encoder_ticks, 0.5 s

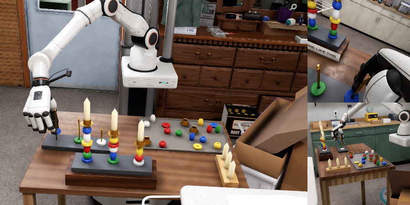R joints 47 49 76 37 49 -80, 653 -419 74, 4 23 -97, 99 -17 0, 26, tips 17 13 177, 30 61 166, 9 61 105, -14 57 94, -30 56 84. Torso joints 536. Camera 1935 -220 874, -88 14 -45, 12 99 8
2580,2608,2909,2474,2601,1140,26,17,13,177,30,61,166,9,61,105,-14,57,94,-30,56,84,536

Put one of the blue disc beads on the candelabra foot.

2580,2641,2913,2521,2571,1105,12,19,19,177,28,56,163,9,61,105,-14,57,94,-30,56,84,536
